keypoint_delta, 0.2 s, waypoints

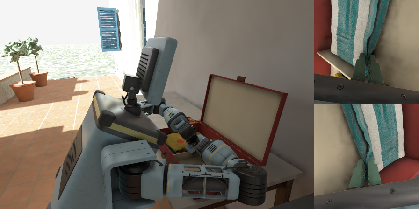R 310 640 827, 54 82 18, 78 -57 28, 9. L 250 641 994, 54 83 18, -78 56 -27, 8. Base. Camera 1480, -1 31 95, 100 3 0

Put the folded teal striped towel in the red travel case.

R494504498508496503500500500 L495504498506495503499500500 B500500500
